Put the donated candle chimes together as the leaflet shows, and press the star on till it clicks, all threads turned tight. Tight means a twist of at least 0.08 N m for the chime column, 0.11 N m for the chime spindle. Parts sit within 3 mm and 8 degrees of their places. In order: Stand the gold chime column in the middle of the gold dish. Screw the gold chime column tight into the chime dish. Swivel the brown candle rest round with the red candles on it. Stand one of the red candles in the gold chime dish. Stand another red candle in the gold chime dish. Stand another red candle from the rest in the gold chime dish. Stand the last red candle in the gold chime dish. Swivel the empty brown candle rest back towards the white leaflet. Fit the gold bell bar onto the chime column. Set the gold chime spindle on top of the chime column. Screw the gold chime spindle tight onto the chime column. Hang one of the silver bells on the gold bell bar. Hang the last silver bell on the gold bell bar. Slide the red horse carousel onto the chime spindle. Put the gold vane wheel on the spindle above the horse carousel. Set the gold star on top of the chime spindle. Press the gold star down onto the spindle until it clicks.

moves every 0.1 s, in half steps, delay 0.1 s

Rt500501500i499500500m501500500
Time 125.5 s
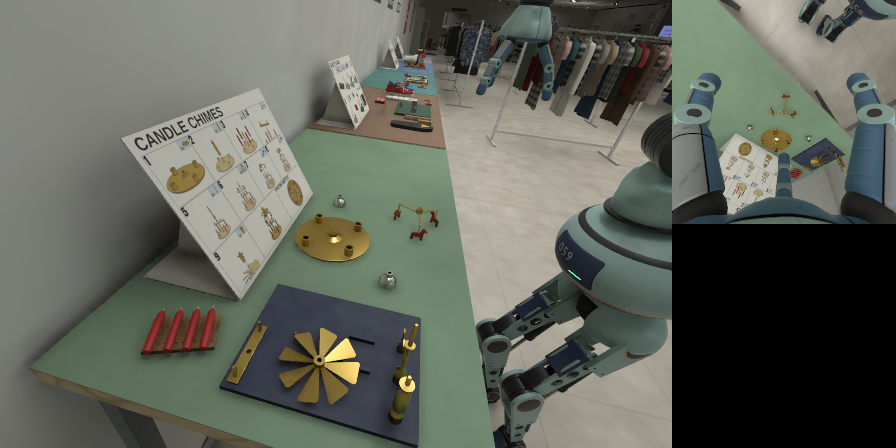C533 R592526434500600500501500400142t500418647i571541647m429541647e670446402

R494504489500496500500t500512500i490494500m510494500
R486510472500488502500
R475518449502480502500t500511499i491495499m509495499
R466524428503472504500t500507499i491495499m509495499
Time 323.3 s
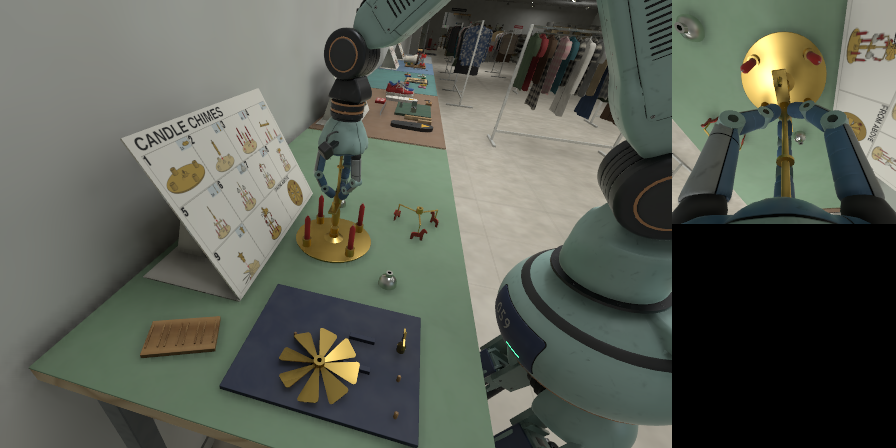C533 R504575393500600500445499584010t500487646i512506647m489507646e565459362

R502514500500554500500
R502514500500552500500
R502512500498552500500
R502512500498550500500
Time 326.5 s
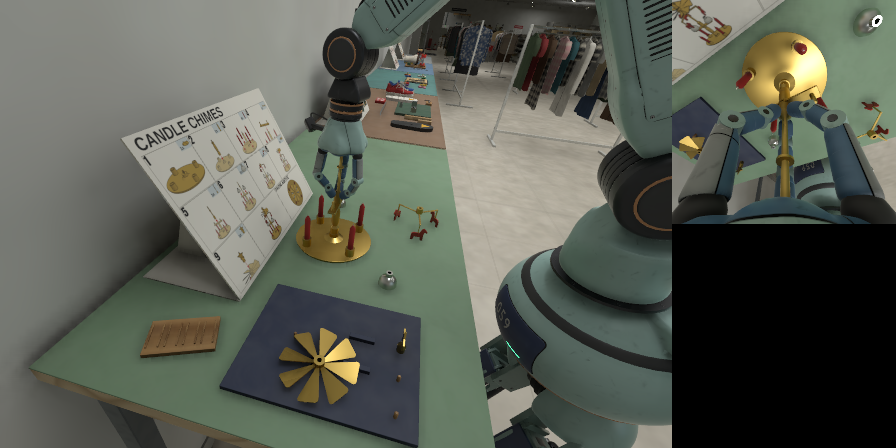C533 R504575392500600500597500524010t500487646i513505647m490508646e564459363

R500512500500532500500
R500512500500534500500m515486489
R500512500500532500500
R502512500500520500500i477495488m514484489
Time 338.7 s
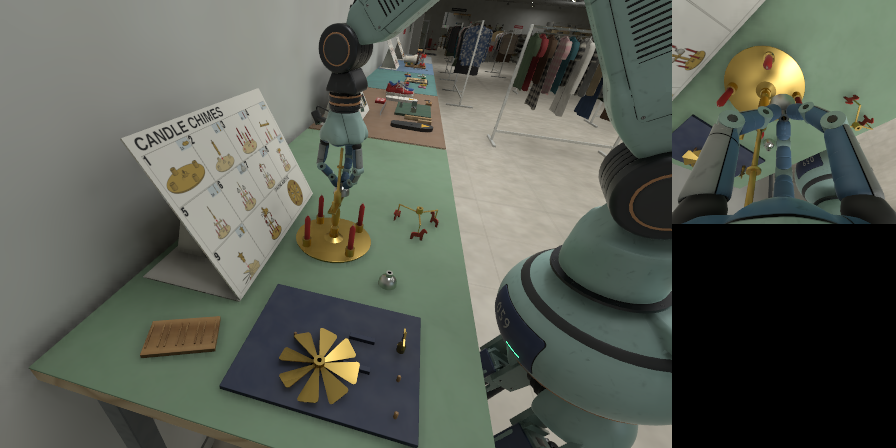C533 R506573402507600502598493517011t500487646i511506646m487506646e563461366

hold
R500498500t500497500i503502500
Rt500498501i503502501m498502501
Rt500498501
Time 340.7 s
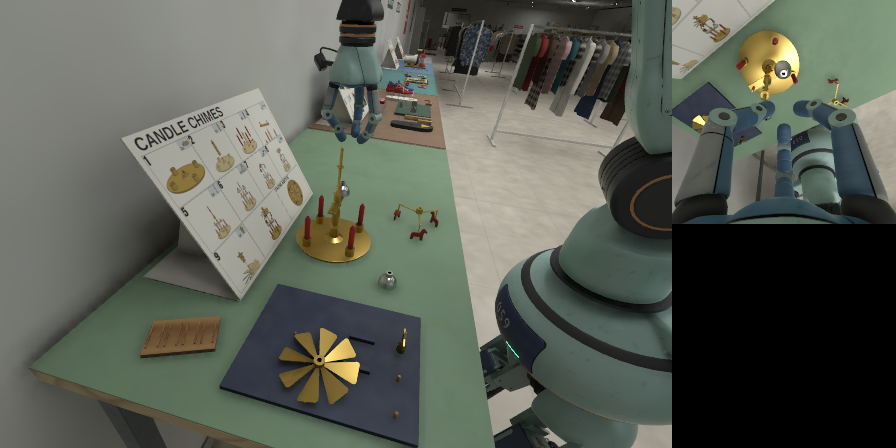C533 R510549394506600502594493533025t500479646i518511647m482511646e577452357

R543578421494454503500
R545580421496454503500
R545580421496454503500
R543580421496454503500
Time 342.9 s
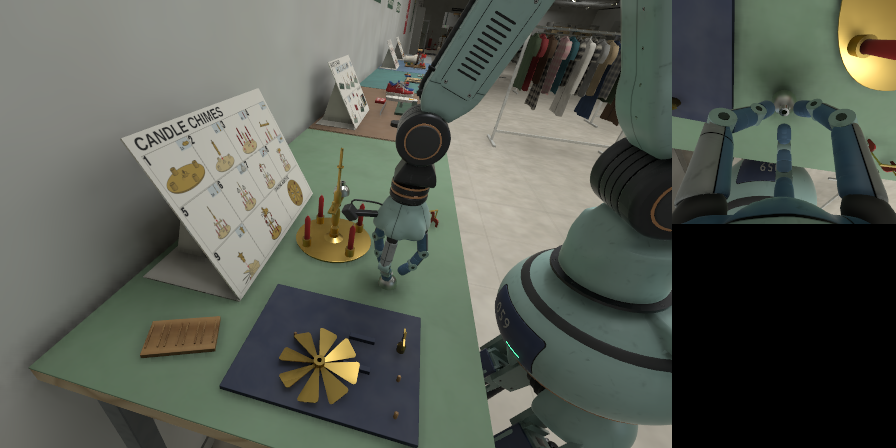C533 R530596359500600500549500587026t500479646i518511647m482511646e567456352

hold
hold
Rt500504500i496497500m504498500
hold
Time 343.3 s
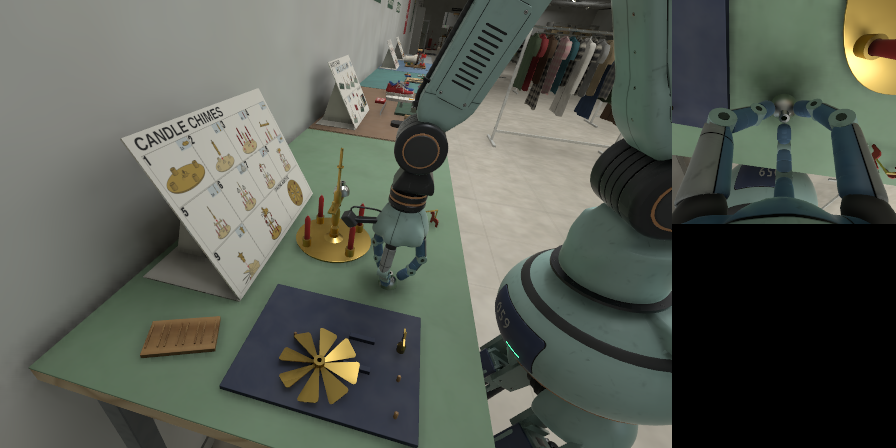C533 R531598359500600500549500587025t500479646i518511647m482511646e565457352

Rt500505500i496497500m504498500
Rt500504500i496497500m504497500
Rt500504500i496497500m504497500
Rt500499500i499500500m504497500
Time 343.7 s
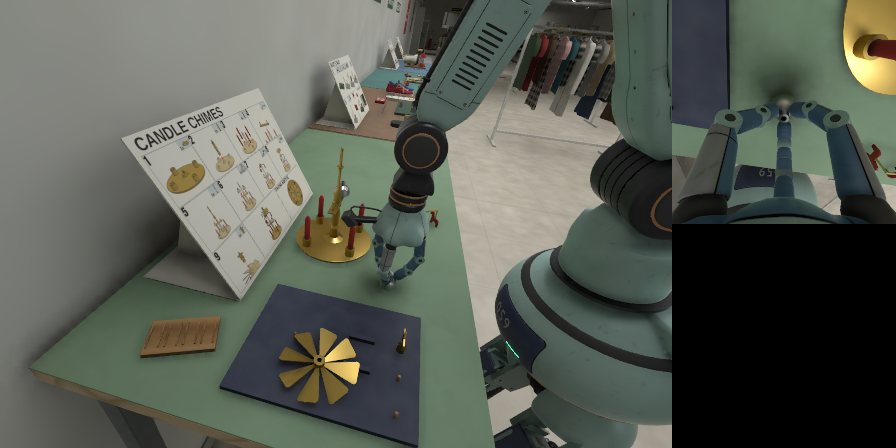C533 R530598359500600500549500587014t500485647i514508647m487508647e565457352

Rt500502499i497498498m502499499
Rt500505498i492496496m507496496
Rt500506498i492495496
hold
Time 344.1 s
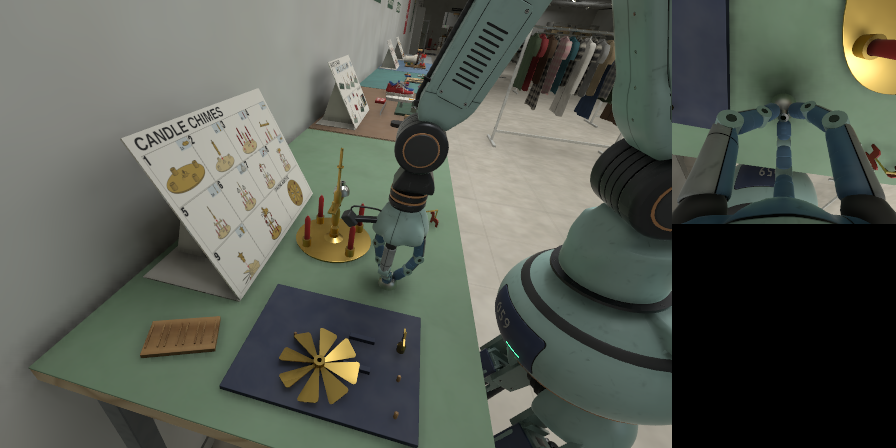C533 R530598359500600500549500587012t500486646i513507647m488507646e565457352

hold
hold
R500490500
R500476500
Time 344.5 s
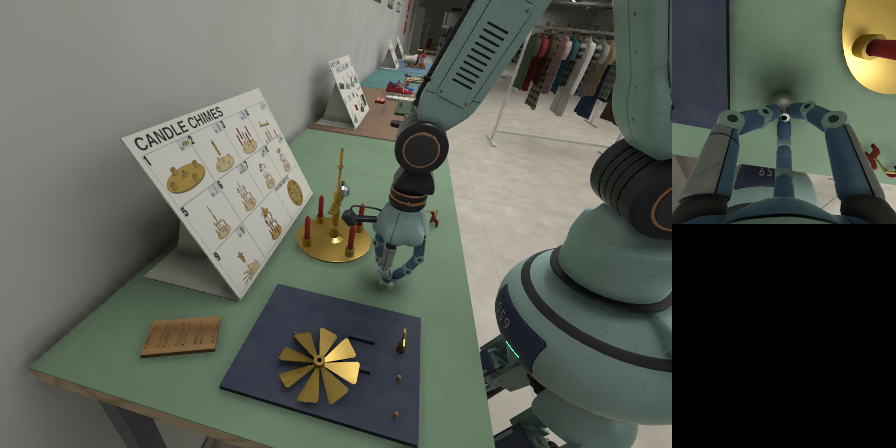C533 R530597359500600500549500587009t500487646i511506646m489506646e567456352

R496462503500498500500
R489450510500496500500t500506497i493496496m507496496
R473440526500490498500i492495496m508496496
R455432543500484498500t500507497i491495495m510495495
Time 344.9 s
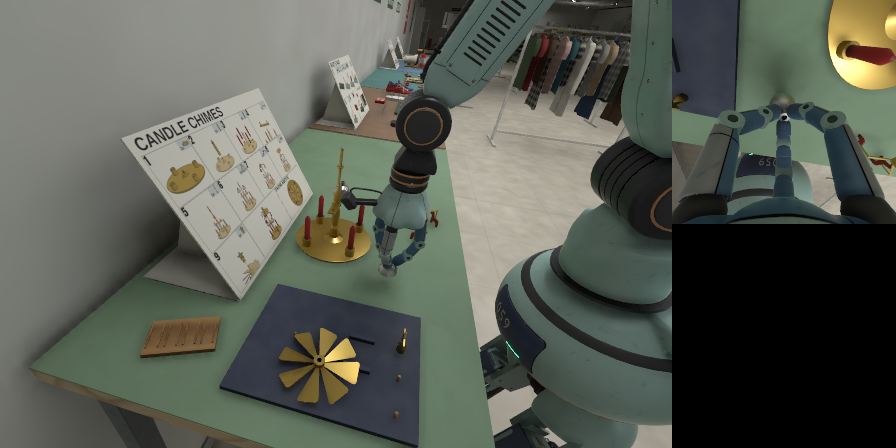C533 R529589361500600500547500588009t500488646i511506646m489506646e572453351

R445424552500480500500t500508496i490494494m511495494
R439418557502476500500i489494494
R438414559502476498500
R437418557502476498500
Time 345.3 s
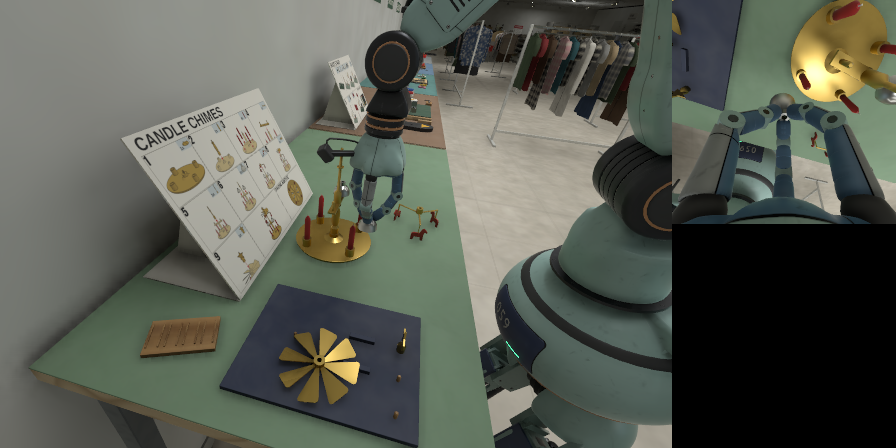C533 R515570374501600500530499595008t500488646i510506646m490505645e577451353

R439426557502478500500
R446444550500480500500
R464488533500486500500
R482530517t500506497i492494495m508497496
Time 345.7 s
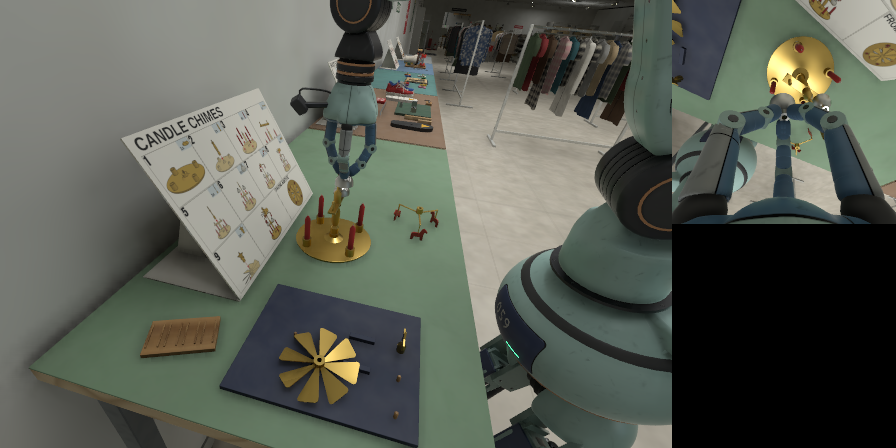C533 R505558383501600500517500599008t500488646i510506646m490505645e575453355

R495546505502498500500t500505498i493494496m507498497
R498540500i494495496
R500522500
Rm506498497
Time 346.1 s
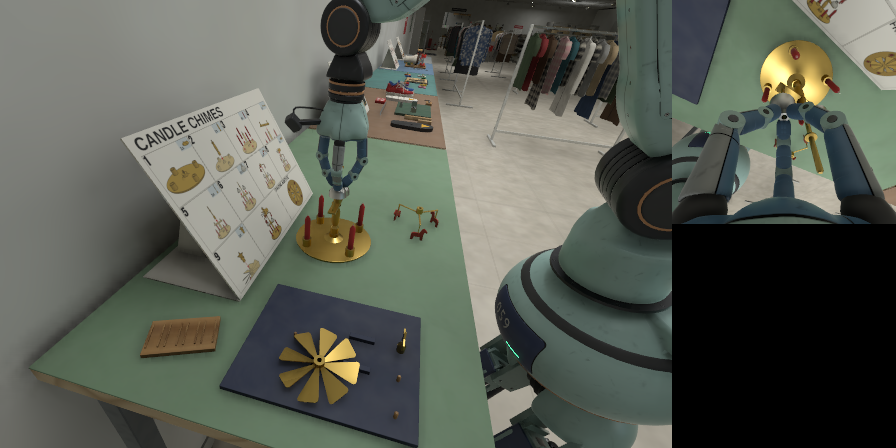C533 R503566385501600501515499599008t500488646i511506646m490506645e569456358

R502500500
hold
hold
hold
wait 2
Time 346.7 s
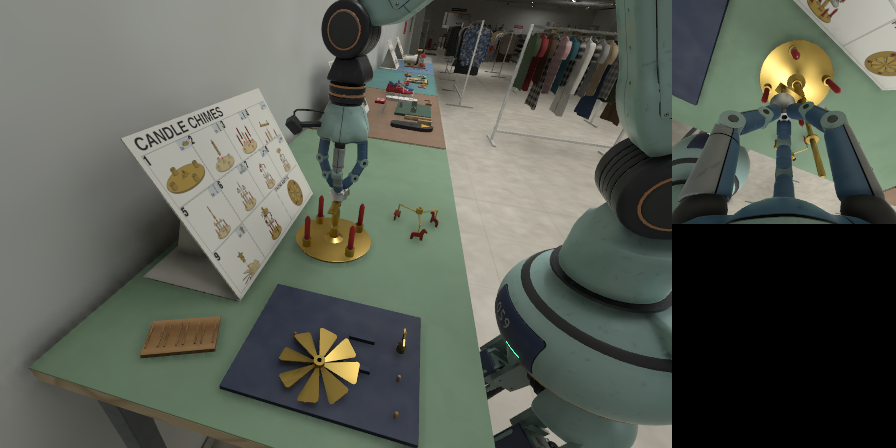C533 R503567385501600501515499599008t500488646i511506646m490506645e569456358

hold
R498502498502500500500
R493504495504500501500
R491506493508500503500
R493506493508500503500
R493504493506500503500
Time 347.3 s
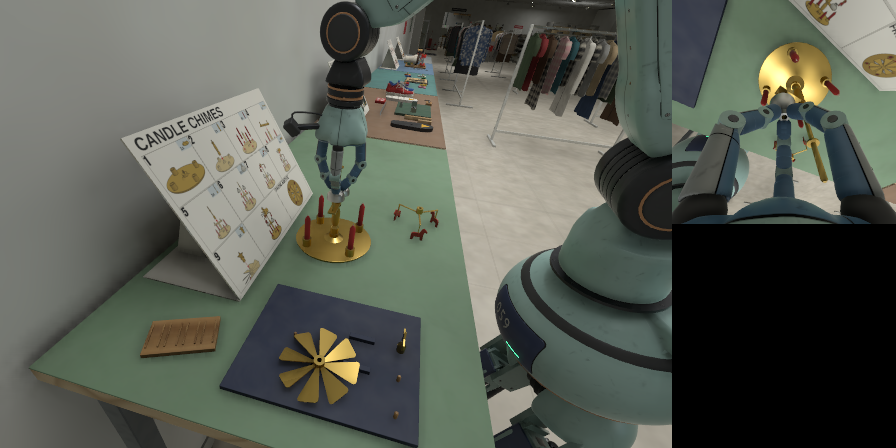C533 R502568384500600505515495599008t500488646i511506646m490506645e569456356

R497506496
R500506500502500502500
R502508502
R502508500
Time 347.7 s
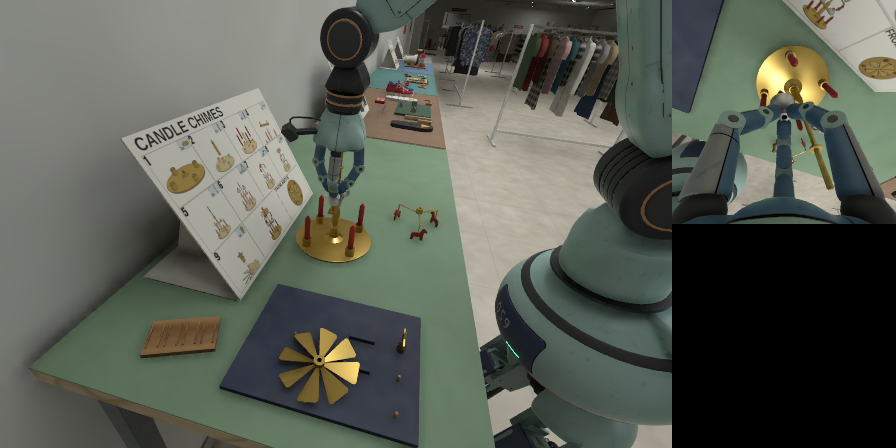C533 R502569383499600508516492598008t500488646i511506646m490506645e569456356

R500508500
R498510500
R500512500
R500512500
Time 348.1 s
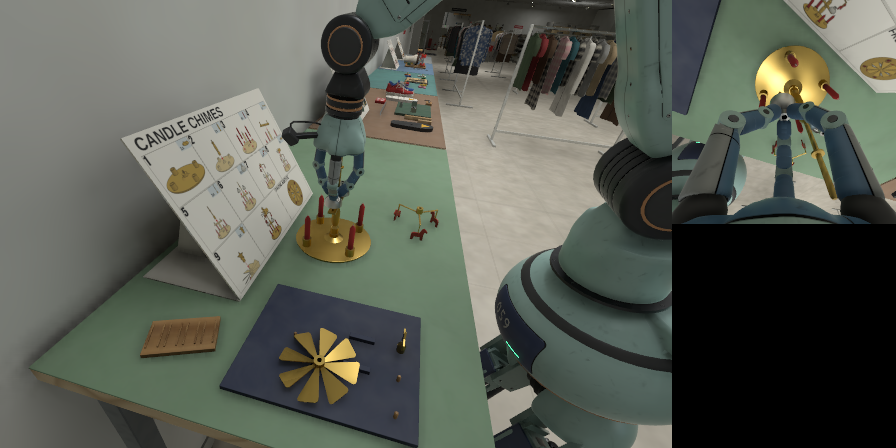C533 R502570383498600508515492598008t500488646i511506646m490506645e568456356

R500510500
R500510500
R500512500
R500512500
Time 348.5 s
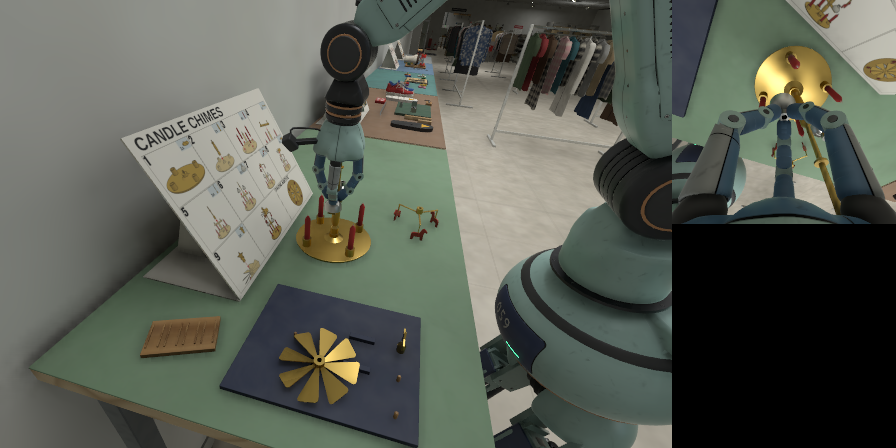C533 R502573383499600508515492598008t500488646i511506646m490506645e567457357

R500500500t500507496i492495496m507496496
Ri491495496
hold
hold
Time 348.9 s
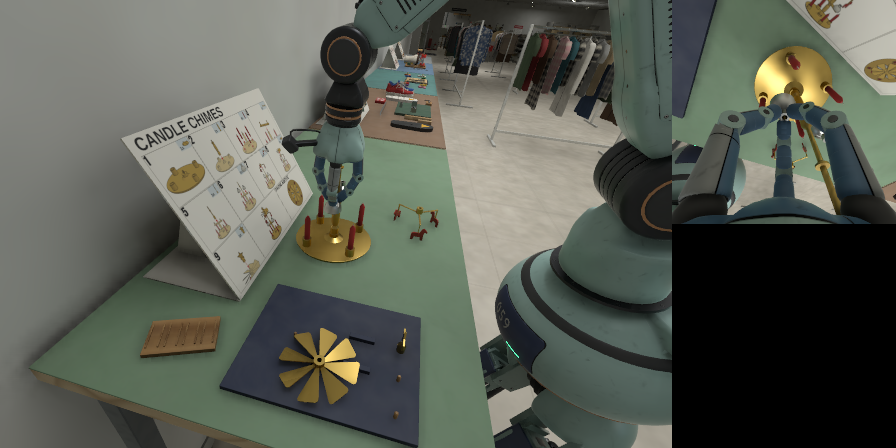C533 R502573383498600508515492598008t500488646i511506646m490506645e566457357

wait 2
Rt500506497i493495496m506497497
Rt500502499i497498499m502499499
R500500500t500499500i501500500m499500500
Rt500497500i503502500m497502500
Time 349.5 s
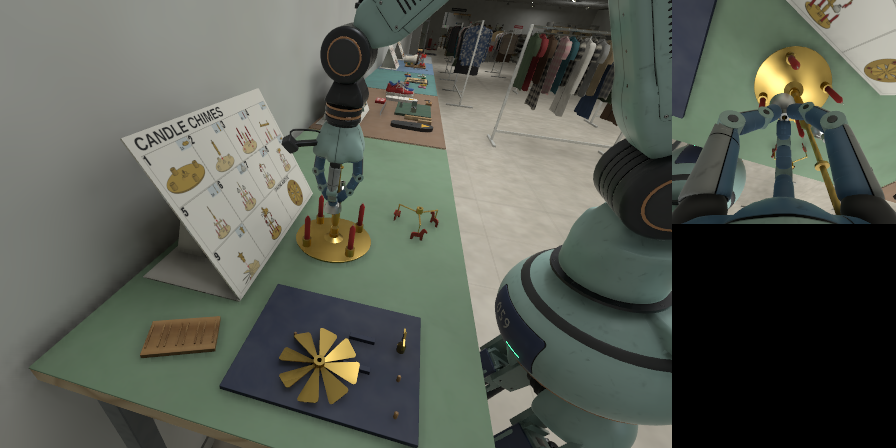C533 R502573383498600508515492598009t500488646i511506646m489506645e566457357

Rt500495500i504503500m496503500
hold
Rt500497500i503502500
Rt500498501i503501501m498501501
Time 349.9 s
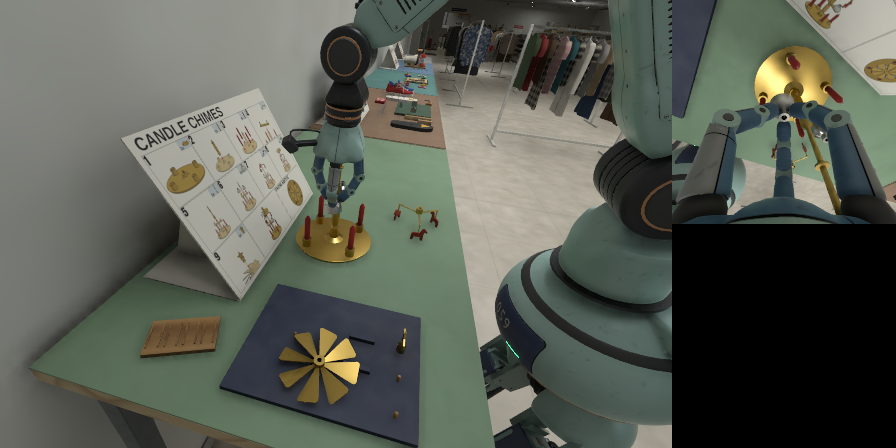C533 R502573383499600508515492598018t500483646i515509646m485508645e566457357

Rt500498501i502501500m498501501
Rm498501501
Rt500499500
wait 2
R500480498
R502458498t500497500i503502500m497502500
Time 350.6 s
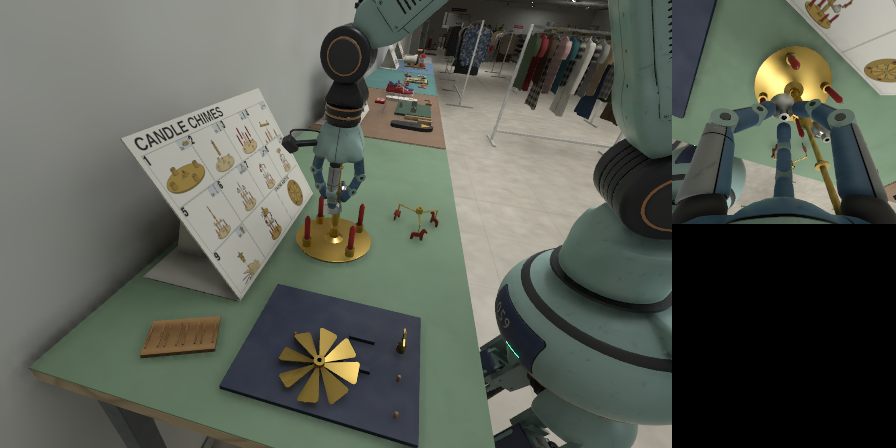C533 R502573383499600508515492598023t500480646i517510646m483509646e567456356

R505440495500502500500
R509430493t500497500
R517426492500504498500
R527426492500508498500
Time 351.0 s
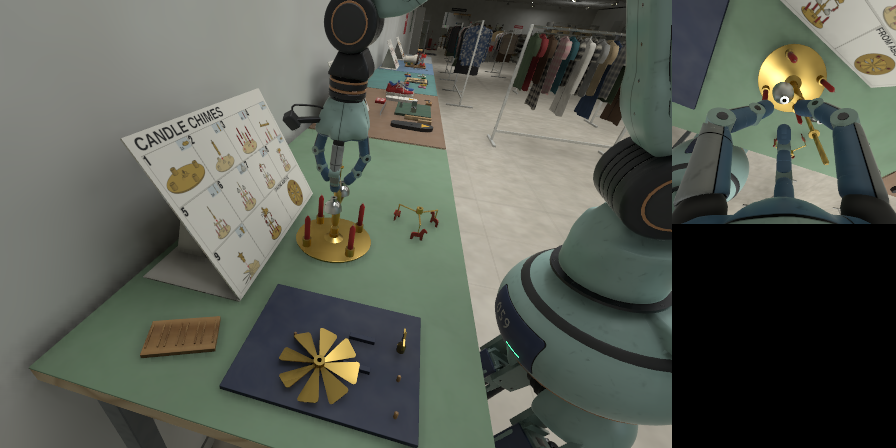C533 R503559382498600508517492598029t500477646i520511646m481511646e576452354

R543438504498518500500
R560454522496526501500
R573488544496538501500
R582520563496546501500
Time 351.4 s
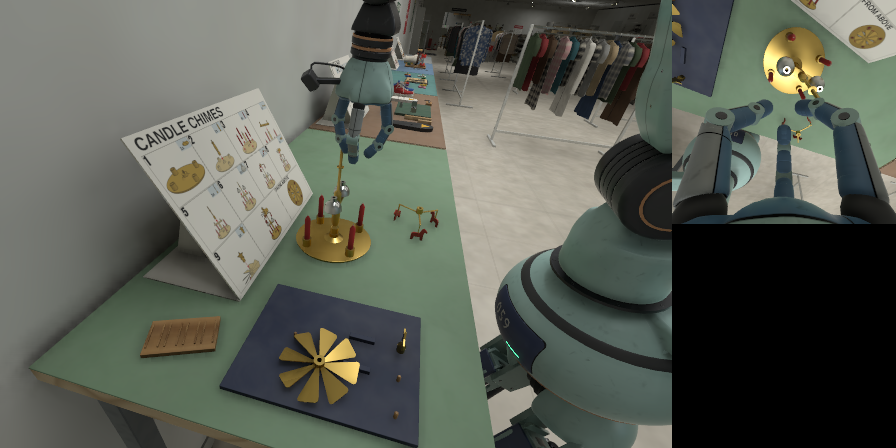C533 R513548384499600507531494595030t500477646i520512646m480511646e587448351

R584542569496550501500
R584552567496550501500
R583556561496550499500
R580558553498548498500
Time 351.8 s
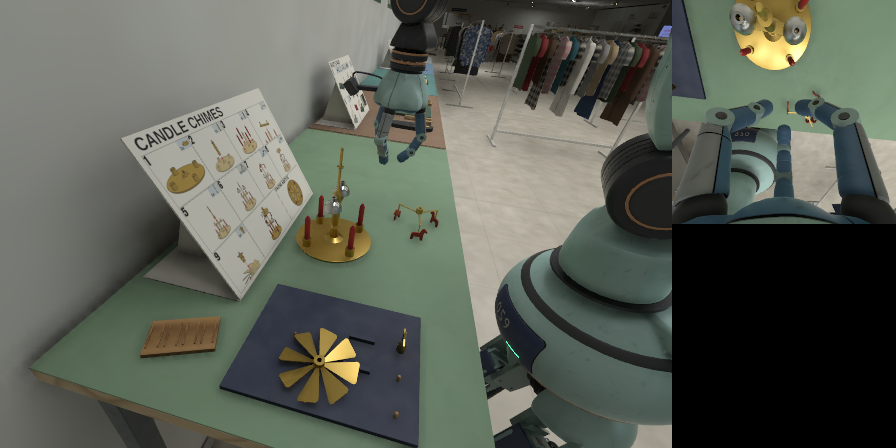C533 R532557398500600503564498577030t500477646i520512646m480511646e590448353

R573556544498544500500
R564552539498540500500
R557550534500536498500
R553554531500532498500
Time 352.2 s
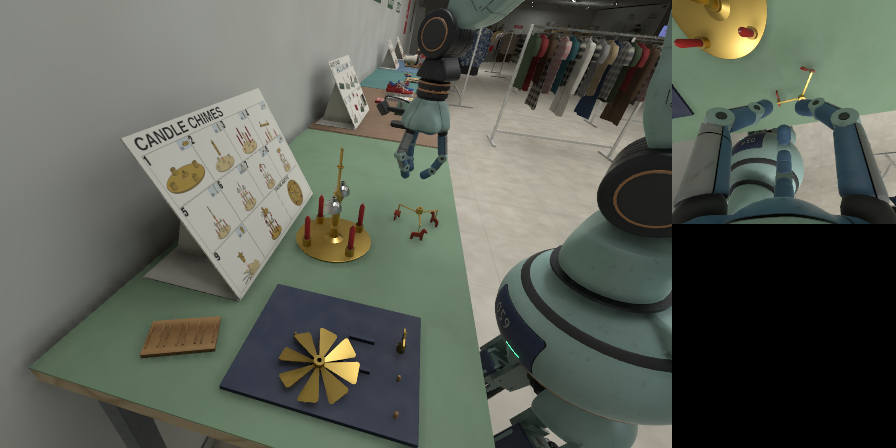C533 R545567406500600500583500555030t500477646i520512646m480511646e588448357

R542560524500526500500
R531562516500522500500
R515552508
R505538503
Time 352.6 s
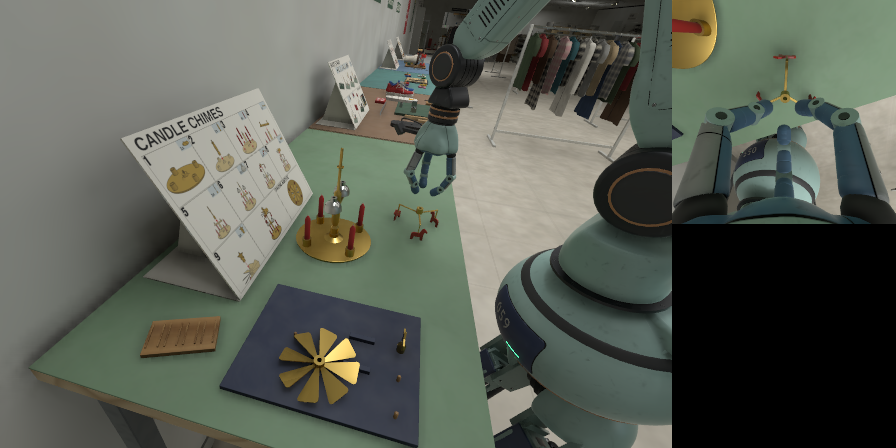C533 R555580412500600499593500537030t500477646i520512646m480511646e584451365

R500522500
hold
hold
hold
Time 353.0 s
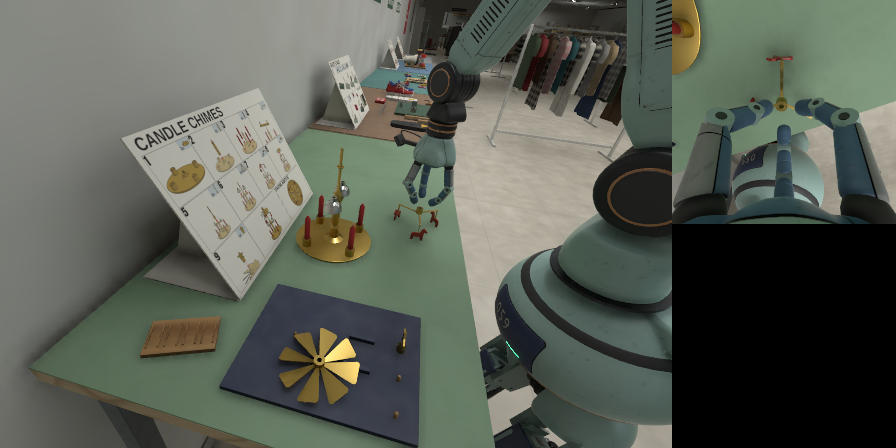C533 R555585412500600500593500536030t500477646i520512646m480511646e581453368

hold
R500500500500502500500
hold
R500500500500500500500
hold
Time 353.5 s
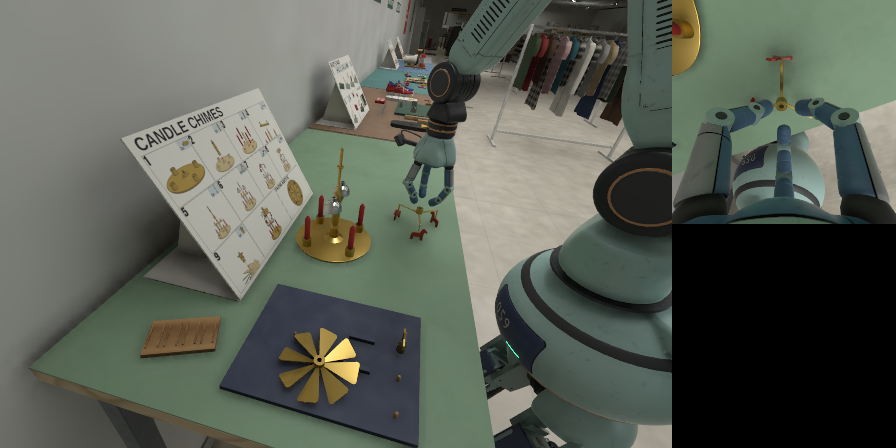C533 R555585412500600500594500535030t500477646i520512646m480511646e581453368

hold
R497514496500502500500
R495528493500504500500
R495534495
R498532498
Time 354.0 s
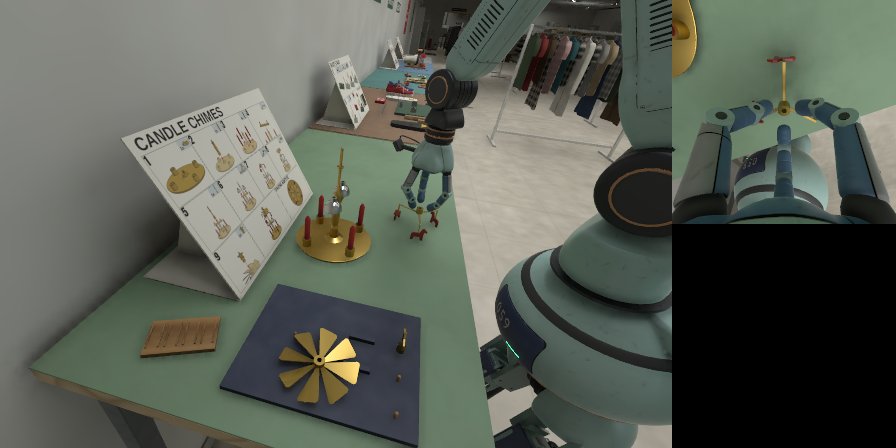C533 R555589411500600500594500534030t500477646i520512646m480511646e580454370

R500518498
R500506498
R500500500
hold
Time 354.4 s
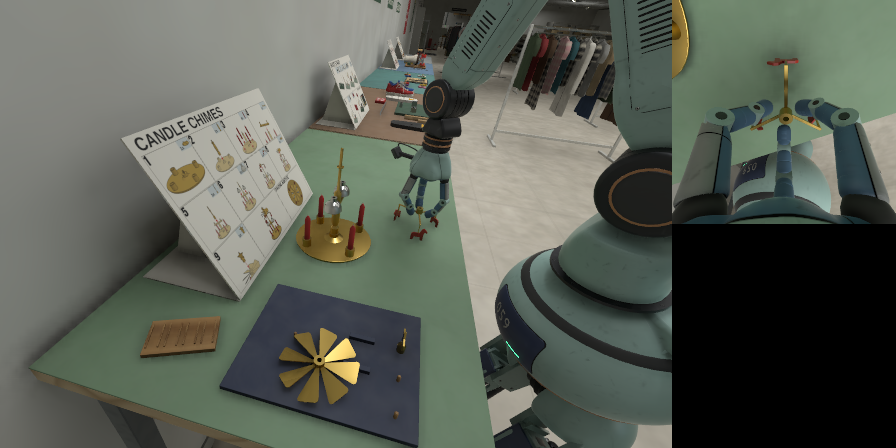C533 R554592411500600500594500534030t500477646i520512646m480511646e577455373

Rt500505500i496498500m504498500
hold
Rt500505500m504498500
Rt500505500i496498500m504497500
Rt500505500i496498500m504497500
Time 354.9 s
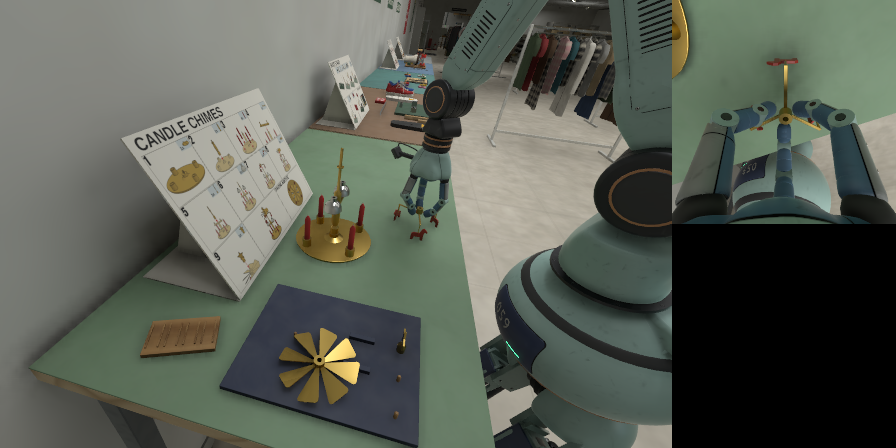C533 R554592411500600500594500534022t500482646i517510646m484510647e577455373

Rt500505500i496498500m504497500
Rt500505500i496497500m504498500
Rt500505500i500499500m501500500
Rt500502499i496498498m504498498
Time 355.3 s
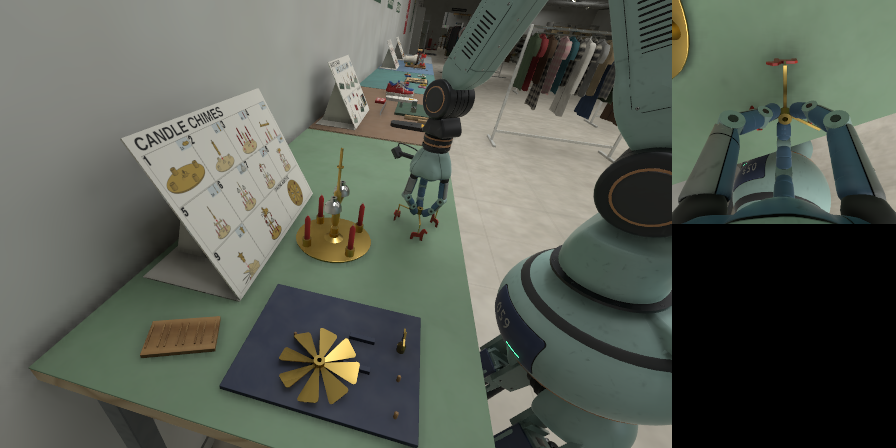C533 R554592411500600500594500534013t500487647i514508647m487507647e577455373

Rt500506496i491495495m510494494
Rt500509494i485492491m515491491
Ri486492492
Ri487493493
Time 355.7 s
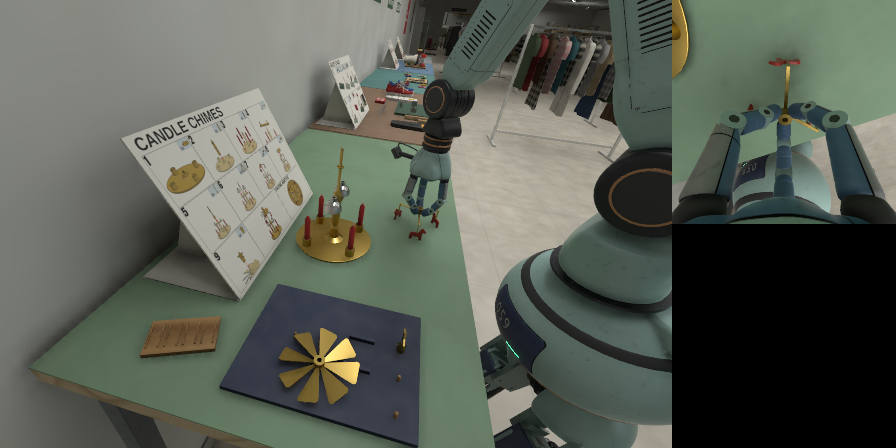C533 R554592411500600500594500534010t500488646i512507646m488507646e577455373

hold
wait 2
R500486500
R498472500
R494458497
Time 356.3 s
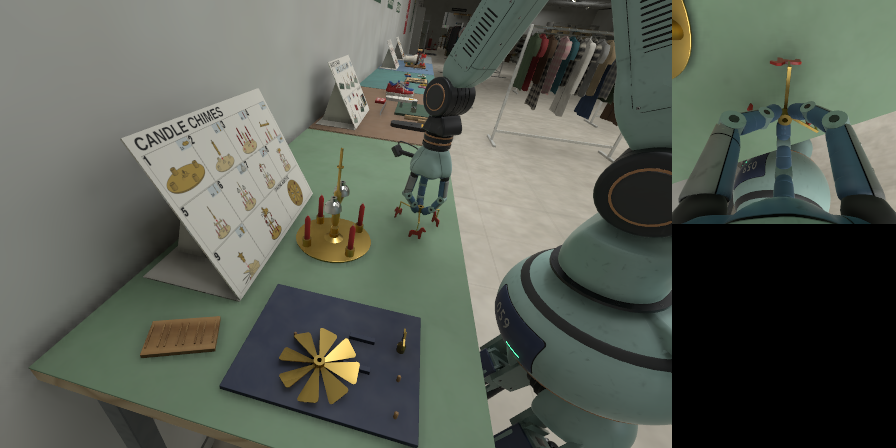C533 R554589411500600500594500534010t500488646i512507646m488506646e579454371

R483446492
R461434483
R438424472
R423416466498502498500
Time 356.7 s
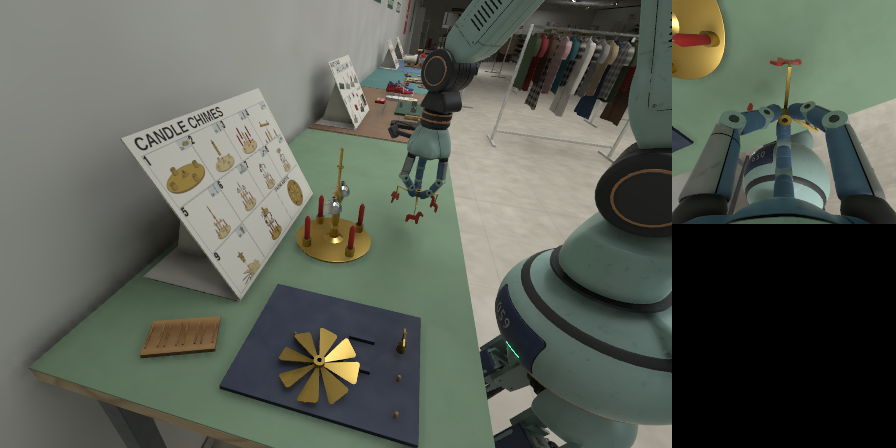C533 R548578408500600500594500534010t500488646i512507646m488506646e583451364

R418412465
R416410465
R416410465i488495494
R416408465498502500500
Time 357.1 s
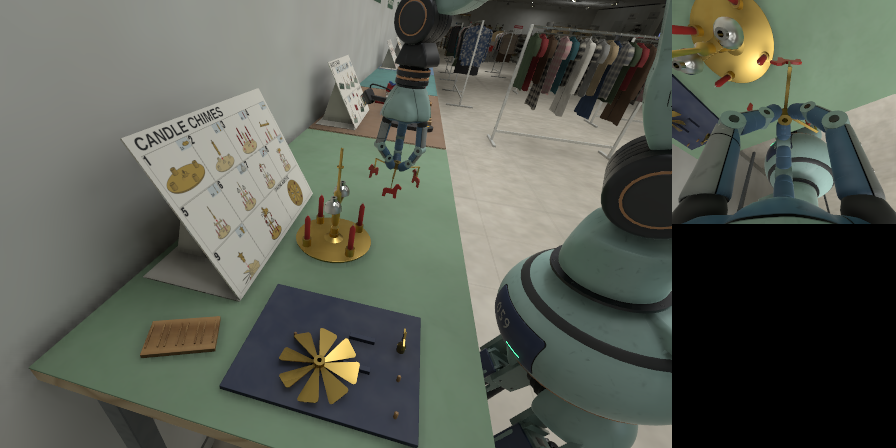C533 R529556400501600500594499533010t500488646i512507646m488506646e586449355

R416408465
R419418467
R425434468496500499500
R451484479
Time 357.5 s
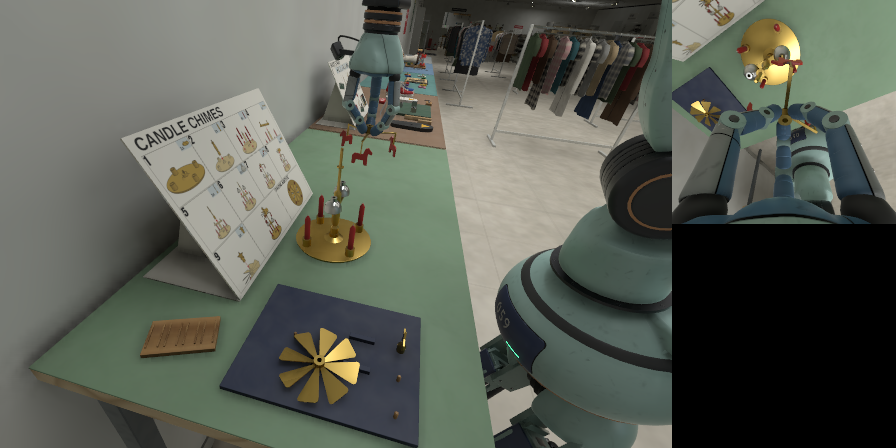C533 R513540394501600500595499532010t500489646i512507646m488506646e584449354

R475530491
R492548497
R498542498500502502500
R500524500
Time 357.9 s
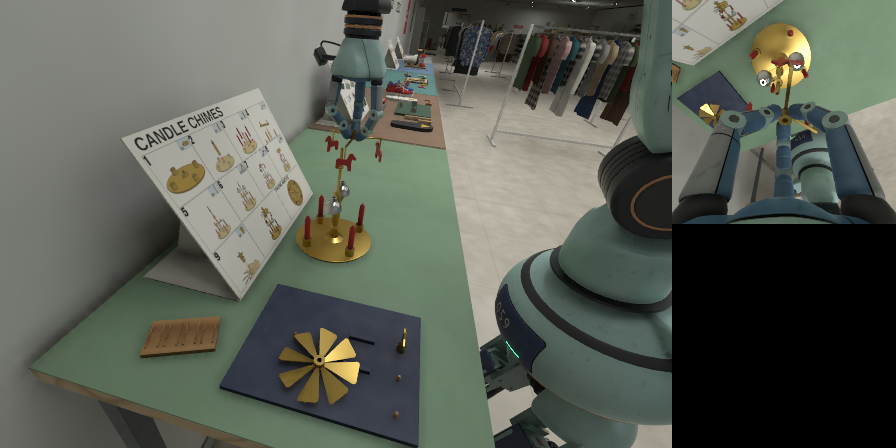C533 R508545392502600498595499532010t500489646i512507646m488506646e579451356

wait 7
Rm515493492
hold
hold
R498502500
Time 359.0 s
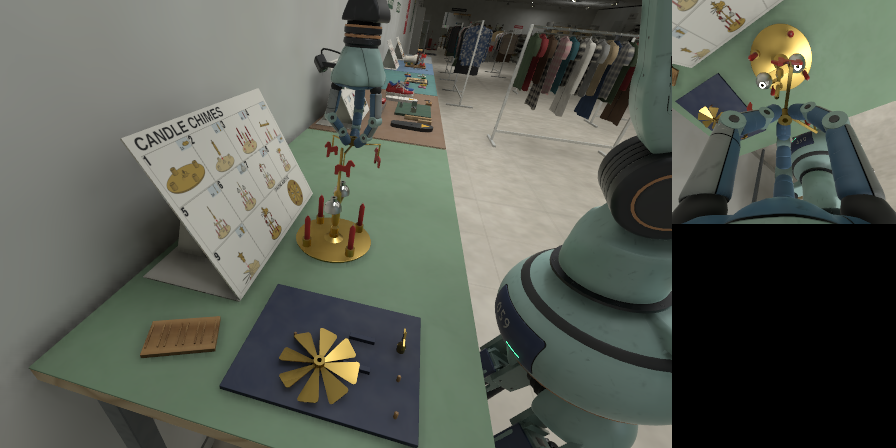C533 R508547392501600498595499531010t500489646i512507646m488506646e578452357

R494504501
R490504501
R488502502500500498500
R488502504
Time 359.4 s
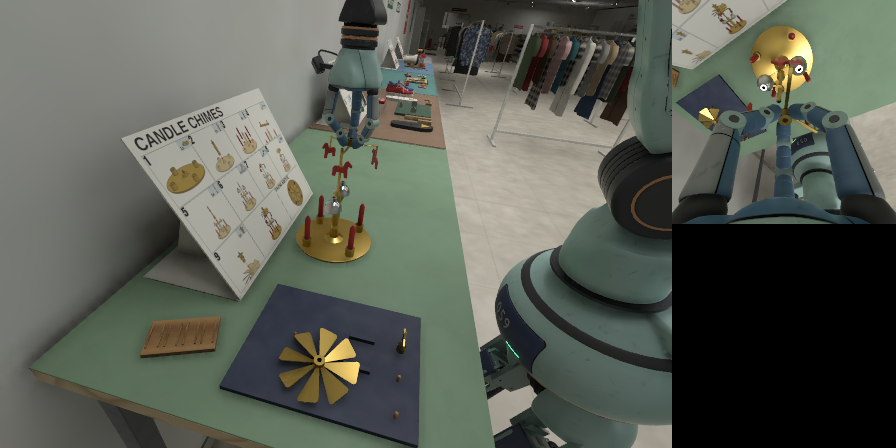C533 R506547392502600498595499531010t500489646i512507646m488506646e577452357

R488504504
R490504501
R490504501
R490504501
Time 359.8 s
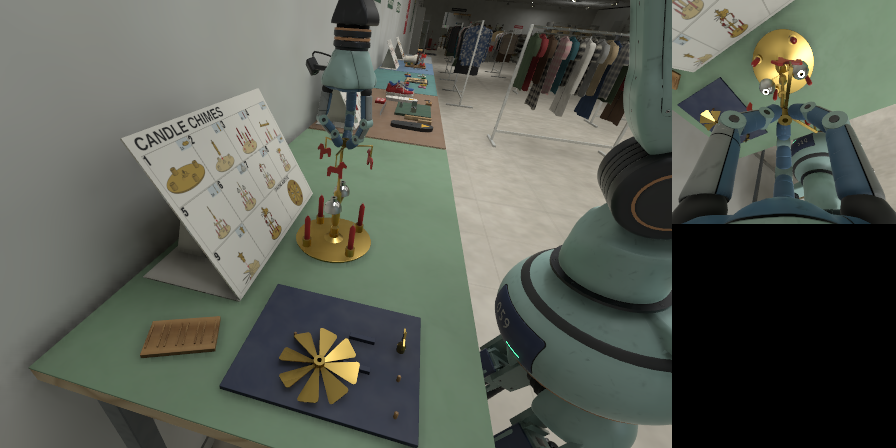C533 R504548393502600498595498531010t500489646i512507646m488506646e574453358

R494506501500500498500t499508496m516493491
R498506498
R500506498
R502506500
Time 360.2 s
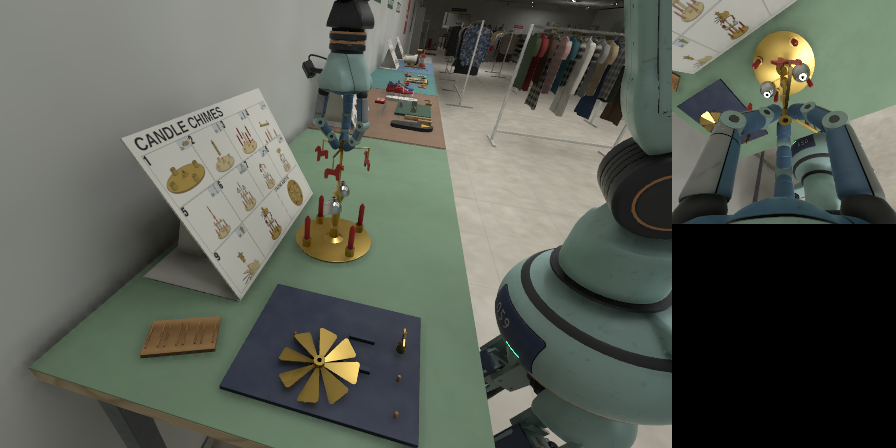C533 R503549393503600498595497531010t500489646i512507646m488507646e573454359

R502508500
R500508500
R500510500
R500510500
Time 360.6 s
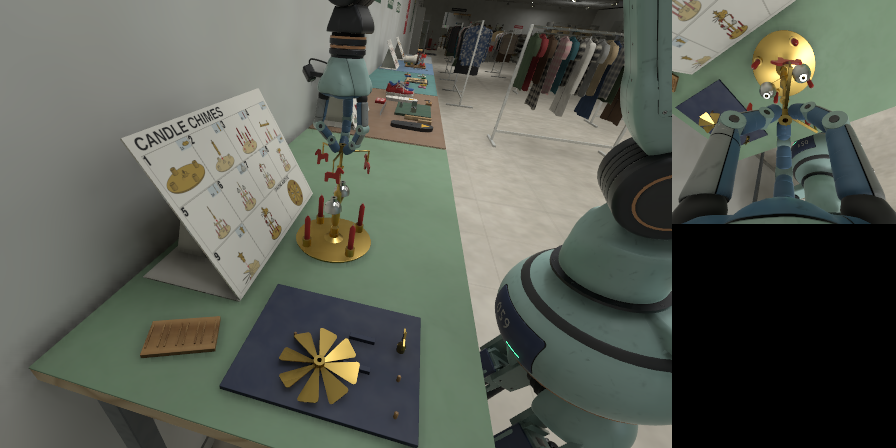C533 R503551393503600498595498531010t500489646i512507646m488507646e572454359

R500510500
R500510500
R500510500
R500512500
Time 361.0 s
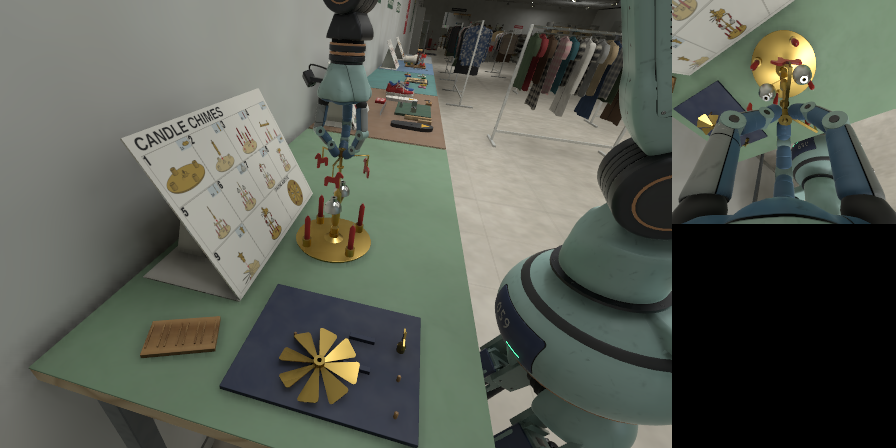C533 R503554393503600498595497531010t500489646i512507646m488507646e571455359

R500512500
R500510500
R500510500
R500510500
